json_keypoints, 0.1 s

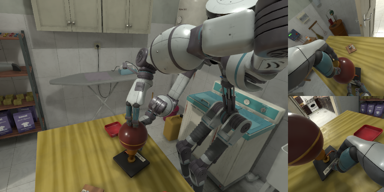R 579 132 35, 19 74 -65, 86 -45 -26, 12, tips 22 35 154, 23 80 155, 9 54 93. L 617 185 248, 0 -1 -100, -47 -88 1, 27, tips 21 -33 153, 30 -80 155, 5 -79 154. Camera 778 709 639, -31 -83 -45, -95 31 9
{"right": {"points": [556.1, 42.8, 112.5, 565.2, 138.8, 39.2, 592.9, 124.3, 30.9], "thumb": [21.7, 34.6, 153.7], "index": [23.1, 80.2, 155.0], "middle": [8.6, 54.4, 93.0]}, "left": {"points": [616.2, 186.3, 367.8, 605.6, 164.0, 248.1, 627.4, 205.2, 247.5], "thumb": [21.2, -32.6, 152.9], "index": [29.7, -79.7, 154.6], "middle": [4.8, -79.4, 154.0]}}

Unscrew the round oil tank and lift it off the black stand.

{"right": {"points": [559.6, 44.7, 91.7, 559.0, 143.0, 18.9, 598.8, 121.6, 5.1], "thumb": [21.6, 34.2, 153.8], "index": [13.2, 109.3, 155.2], "middle": [8.6, 54.2, 93.3]}, "left": {"points": [621.1, 185.6, 366.8, 618.9, 170.0, 246.8, 622.2, 201.8, 246.8], "thumb": [28.0, -70.7, 138.8], "index": [29.0, -54.0, 144.8], "middle": [6.0, -67.6, 148.9]}}
